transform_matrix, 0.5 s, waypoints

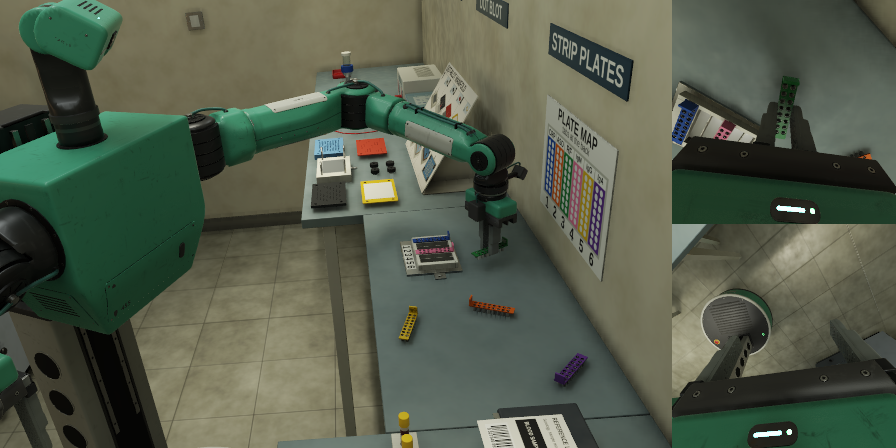R 352 -467 250, 0 0 -100, 0 -100 0, 110. L 627 465 49, 0 1 -100, 77 -63 -1, 17. Base. Camera 855 -670 694, -41 79 -45, 90 42 -9
right matrix: 1.000 0.000 -0.002 0.352 0.000 -1.000 0.000 -0.467 -0.002 0.000 -1.000 0.250; gripper: 0.110
left matrix: 0.634 0.773 0.001 0.627 0.773 -0.634 0.011 0.465 0.009 -0.006 -1.000 0.049; gripper: 0.017
base: 0.000 0.000 0.000

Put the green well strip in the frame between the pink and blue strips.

right matrix: 1.000 0.000 -0.001 0.351 0.000 -1.000 0.000 -0.467 -0.001 0.000 -1.000 0.250
left matrix: 0.846 0.533 0.007 0.534 0.533 -0.846 0.000 0.473 0.006 0.004 -1.000 0.076; gripper: 0.012
